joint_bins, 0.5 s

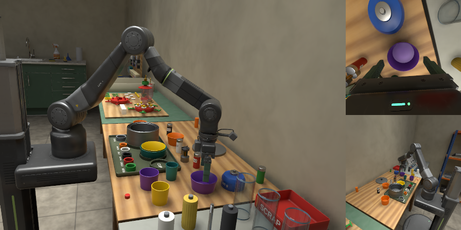R joints 30 51 68 0 61 -9, 545 -352 77, 0 0 -100, -35 -94 0, 110. Torso joints 480. Base. Camera 142 -1135 533, 31 91 -28, 95 -30 6

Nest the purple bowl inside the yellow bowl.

128 134 130 128 120 128 255 128 128 128 128
